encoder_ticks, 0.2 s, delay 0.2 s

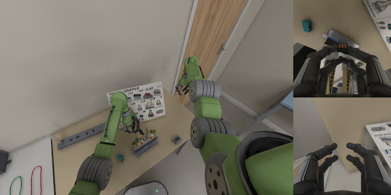R joints 21 60 26 1 146 106 35, 663 -421 201, 0 0 -100, -1 100 0, 22, tips 18 -19 146, 18 19 147, -18 19 146, -18 -19 146. L joints -20 -6 66 48 80 -152 -129, 449 -10 155, -22 -20 -96, 77 -63 -4, 19, tips 18 18 146, 18 -17 146, -18 -4 146, -18 5 146. Torso joints 823. Base. Camera 112 -18 819, 66 -14 -74, -21 -98 0
2287,2733,2348,2064,3712,3256,2446,22,18,-19,146,18,19,147,-18,19,146,-18,-19,146,1816,1978,2800,2589,2959,321,576,19,18,18,146,18,-17,146,-18,-4,146,-18,5,146,823,0,0,2048

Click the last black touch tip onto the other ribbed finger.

2286,2729,2355,2062,3711,3257,2446,22,18,-19,147,18,19,147,-18,19,146,-18,-19,146,1754,1957,3030,2464,2943,334,937,5,18,-6,135,18,17,128,-18,31,122,-18,-29,123,823,0,0,2048
